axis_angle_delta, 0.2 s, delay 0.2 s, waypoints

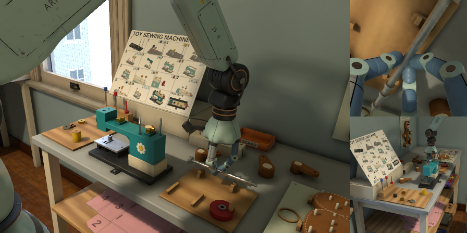R 463 -171 42, 0 -1 -100, 100 -1 0, 5, tips 0 -17 147, 7 4 145, -5 4 146. Base. Camera -125 -429 435, 76 53 -37, 58 -81 5

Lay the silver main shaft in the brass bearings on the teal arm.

position: 0.0 0.0 1.2; rotation: 0.06 -0.14 -0.99 0.6; gripper: 0.0; thumb: 0.0 1.1 -0.6; index: -1.0 -0.6 -0.6; middle: 1.1 -0.7 -0.7
base: 0.0 0.1 0.0
